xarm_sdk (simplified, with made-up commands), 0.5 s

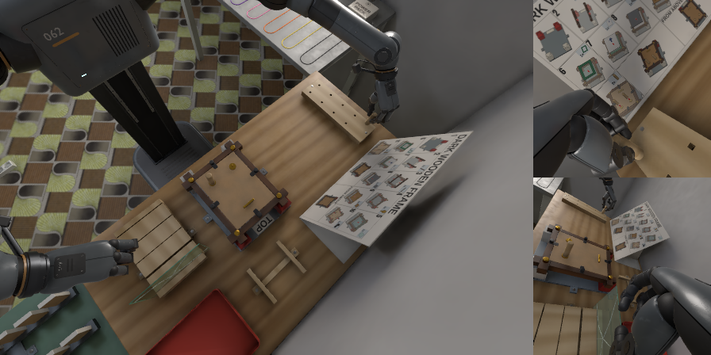R 542 -258 247, 1 1 -100, 49 87 1, 9, tips 17 28 108, 25 64 109, 6 44 75, -13 40 66. L 654 562 66, 0 0 -100, -95 32 0, 9, tips 17 -35 123, 25 -61 125, 6 -60 125, -13 -41 64. Base. Camera 751 -66 805, -22 26 -94, 68 73 4
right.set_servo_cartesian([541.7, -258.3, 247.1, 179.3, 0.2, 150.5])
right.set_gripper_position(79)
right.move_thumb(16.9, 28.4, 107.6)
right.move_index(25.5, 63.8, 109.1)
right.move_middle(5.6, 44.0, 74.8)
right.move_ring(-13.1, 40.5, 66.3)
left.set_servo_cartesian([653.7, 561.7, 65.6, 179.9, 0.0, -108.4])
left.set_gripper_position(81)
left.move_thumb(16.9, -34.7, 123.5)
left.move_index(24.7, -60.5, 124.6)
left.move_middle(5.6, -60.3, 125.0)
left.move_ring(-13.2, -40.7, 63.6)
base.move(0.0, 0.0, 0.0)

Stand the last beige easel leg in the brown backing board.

right.set_servo_cartesian([541.7, -258.5, 247.0, 179.3, 0.2, 150.5])
right.set_gripper_position(76)
right.move_thumb(16.8, 28.5, 107.6)
right.move_index(25.7, 63.8, 109.0)
right.move_middle(5.6, 44.0, 74.9)
right.move_ring(-13.4, 40.8, 66.1)
left.set_servo_cartesian([639.8, 524.4, 133.4, 180.8, 0.1, -111.2])
left.set_gripper_position(0)
left.move_thumb(17.9, -49.7, 118.5)
left.move_index(23.7, -53.5, 121.6)
left.move_middle(5.6, -51.2, 121.0)
left.move_ring(-13.2, -40.7, 58.8)
